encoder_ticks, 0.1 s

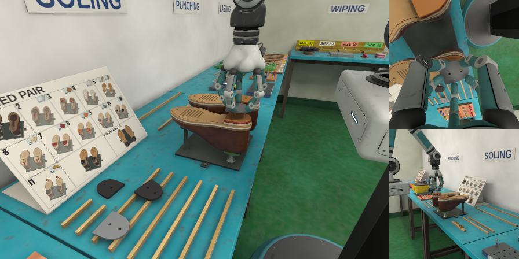R joints -6 2 138 0 40 -103, 398 39 1001, -1 0 -100, -33 94 0, 49, tips 0 -31 145, 31 -11 146, 19 27 146, -19 27 146, -31 -10 146. Torso joints 719. Base. Camera 293 574 1209, 36 -80 -48, -92 -40 -1
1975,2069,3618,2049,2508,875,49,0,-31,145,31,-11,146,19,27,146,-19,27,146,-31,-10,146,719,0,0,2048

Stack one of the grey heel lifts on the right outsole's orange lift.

1975,2072,3618,2049,2505,875,34,0,-30,145,27,-9,144,17,24,145,-18,24,145,-26,-8,145,719,0,0,2048
